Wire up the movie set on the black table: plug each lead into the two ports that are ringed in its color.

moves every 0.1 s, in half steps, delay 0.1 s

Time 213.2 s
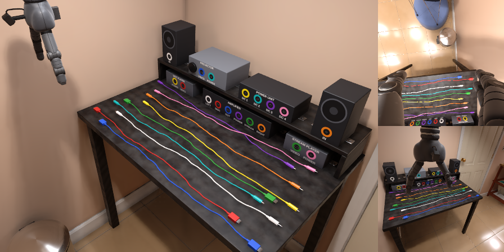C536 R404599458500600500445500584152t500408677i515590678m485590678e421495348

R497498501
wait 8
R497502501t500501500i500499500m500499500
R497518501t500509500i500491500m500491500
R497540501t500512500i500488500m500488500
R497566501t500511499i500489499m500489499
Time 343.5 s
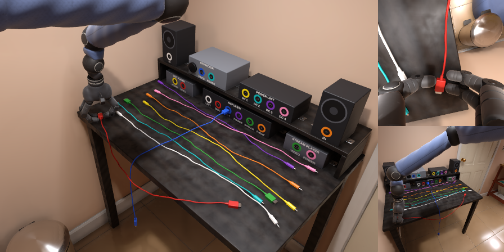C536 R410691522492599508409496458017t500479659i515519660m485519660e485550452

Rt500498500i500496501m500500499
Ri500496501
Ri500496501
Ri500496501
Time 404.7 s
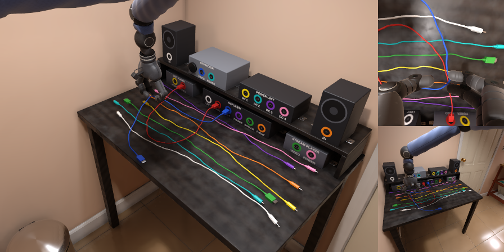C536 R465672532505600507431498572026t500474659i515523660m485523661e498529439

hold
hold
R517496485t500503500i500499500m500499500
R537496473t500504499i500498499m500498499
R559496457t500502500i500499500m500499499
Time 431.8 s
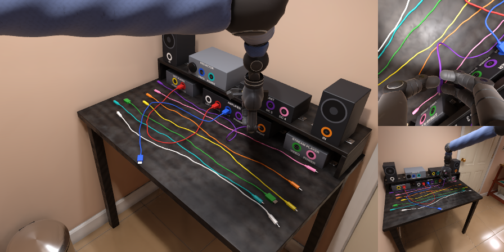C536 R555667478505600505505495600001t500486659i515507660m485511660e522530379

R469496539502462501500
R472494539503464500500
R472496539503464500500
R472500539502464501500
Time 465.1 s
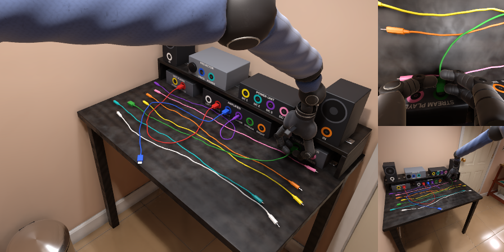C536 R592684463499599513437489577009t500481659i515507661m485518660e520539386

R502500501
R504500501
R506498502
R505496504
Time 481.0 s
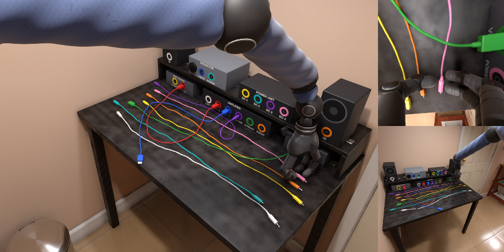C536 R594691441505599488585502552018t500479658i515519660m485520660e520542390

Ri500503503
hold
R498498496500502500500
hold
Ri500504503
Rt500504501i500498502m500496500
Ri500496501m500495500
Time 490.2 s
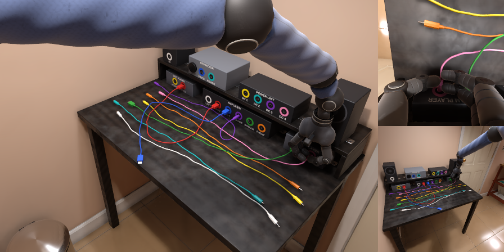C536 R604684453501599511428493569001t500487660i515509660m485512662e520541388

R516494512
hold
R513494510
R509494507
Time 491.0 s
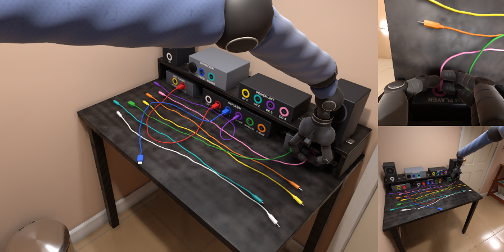C536 R604684453502599511428493569001t500487660i515509660m485512662e520540387

hold
hold
R497494498
hold
hold
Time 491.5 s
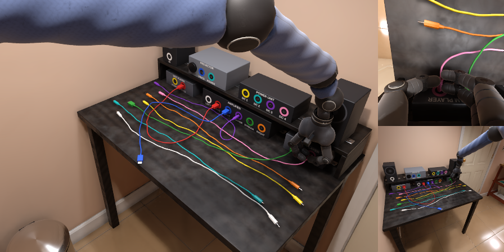C536 R604684453502599512428493569001t500487660i515509660m485512662e520539386

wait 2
Rt500517487i500488492m500485490
Rt500502496i500502497m500498496
Rt500492499i500510499m500507498
Rt500491500i500511500m500508499
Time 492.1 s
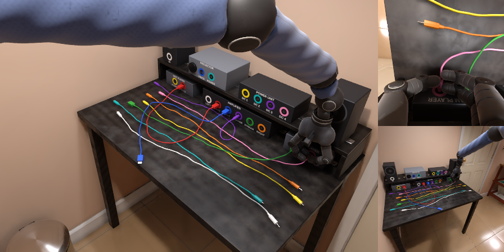C536 R604684453502599511428493569002t500487659i515510659m485513661e521539386

Rt500491500i500509501m500508500
Rt500497500i500504501m500503501
hold
R495492496t500501500
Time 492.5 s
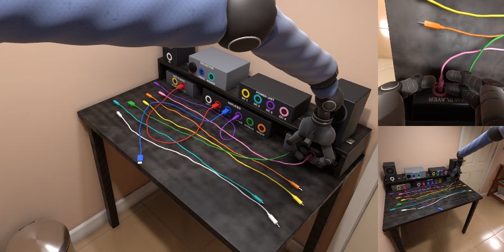C536 R603683453502599512428493569020t500478659i515520660m485520660e521539386

R492476491500502500500
R487460484500506500500i500499500
R477452471500516500500
R469454458500526500500
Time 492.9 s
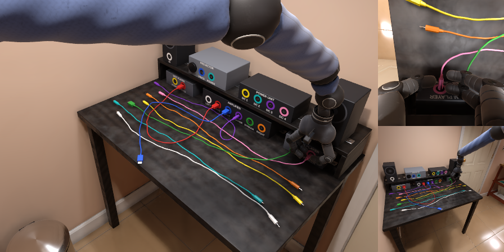C536 R602678451503599511431494572019t500479659i515520660m485520661e522533377

R469466455499532502500
R471480459499536502500
R473490463499536502500
R475492460499536502500
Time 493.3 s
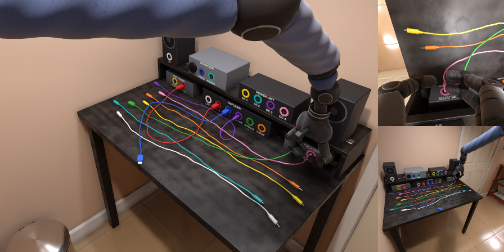C536 R596672442506599510451494587018t500479659i515519660m485520661e524525365

R475492460499536502500
R475494460499536502500
R475496460499536502500
R475496460499536502500e501502480
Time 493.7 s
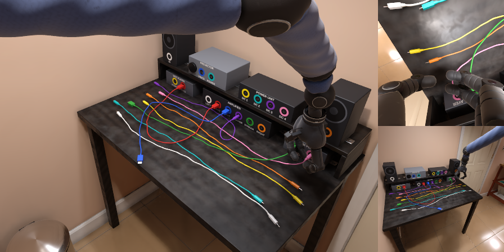C536 R591672434507600507477495597018t500479659i515519660m485520661e524521357

R474496462499536502500
R476496463499536502500
R475498460499536502500
R477496461499536502500
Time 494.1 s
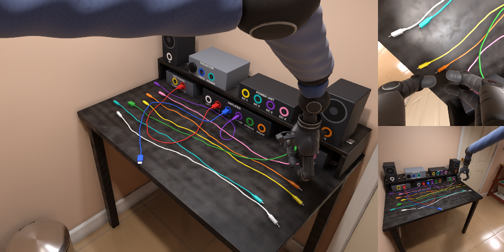C536 R586672425508600504505496600018t500479659i515519660m485520661e523519350

R476496463499536502500
R475496460499536502500
R475498460500536503500
R474498462500536503500
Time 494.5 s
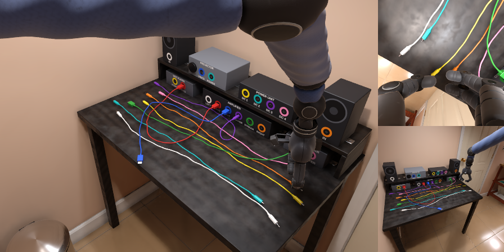C536 R582671418508600501529497596018t500479659i515519660m485520661e523518345

R477496461499538502500e498506480
R475496460499536502500e498508480
R475498460499536502500e498506480
R476498463499536502500e498504483
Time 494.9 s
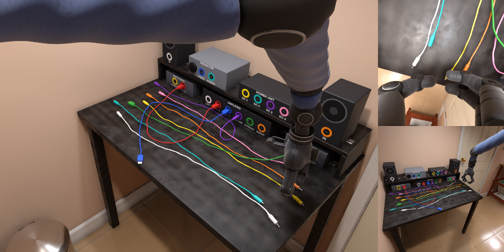C536 R576671408507600498557497582018t500479659i515519660m485520661e522517335

R474500462500536503500e498508483
R475500460500536503500e498508483
R475500460500536503500e496508479
R476502463500536503500
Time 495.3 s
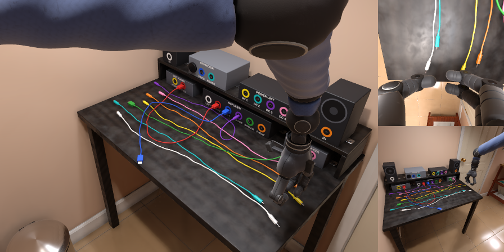C536 R572672401505600497576498566018t500479659i515519660m485520661e521517330

R479508465499532502500
R481512472499526502500
R488518483499518502500
R493520492
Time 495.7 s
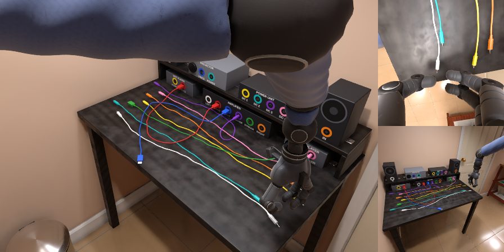C536 R567675393503600495590500544018t500479659i515519660m485520661e519518325

R496512499500502500500
hold
hold
R498496499
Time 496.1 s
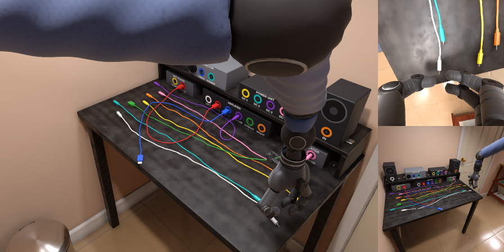C536 R567677393502600495591500542018t500479659i515519660m485520661e520519325

hold
hold
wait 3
R498498503
hold
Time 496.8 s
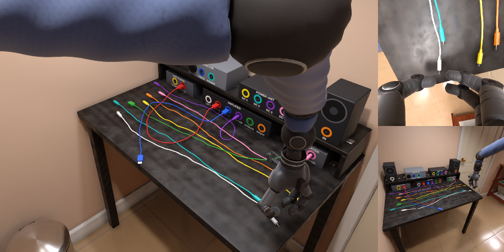C536 R567677393502600495591500542018t500479659i515519660m485520661e520519325

hold
R496498502
R490508510
R484522518501498498500
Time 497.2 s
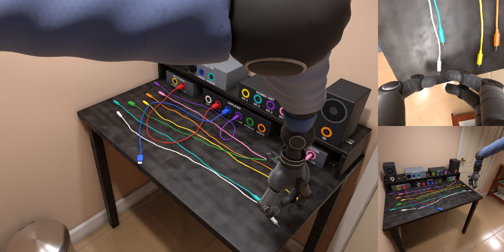C536 R566678394502600495591500542018t500479659i515519660m485520661e520520327

R479536524502496497500
R477544525501496496500
R484540518e509528540
R491532508
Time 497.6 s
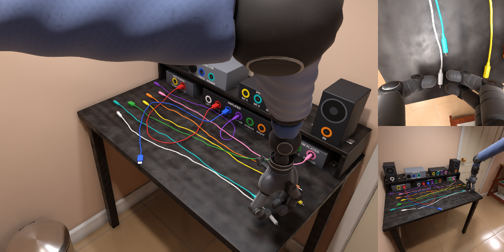C536 R562687398504600496590498544018t500479659i515519660m485520661e521522331

R496522502
R496516499
hold
R498500499
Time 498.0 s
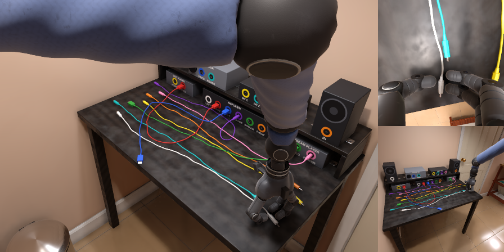C536 R562692399504600496590498544018t500479658i515519659m485520661e522525335

Ri500501501
hold
hold
hold
Rt500500501
hold
hold
hold
R498500499i500502502
R500498497
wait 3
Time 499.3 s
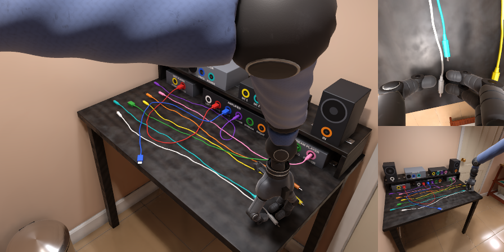C536 R562692399504600496590498544018t500479659i515519660m485520661e522525335

hold
Rt500505500i500496500m500494499
Ri500495500
Rm500495500
Rt500503500i500495500m500495500
Rt500503500i500496500m500500501
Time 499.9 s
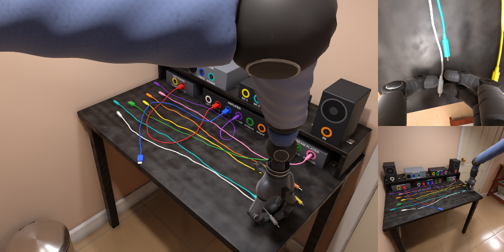C536 R562692399504600496590498544007t500484658i515514660m485514660e522525335

Rt500498500i500496500m500501500
Ri500495500
hold
Ri500495500
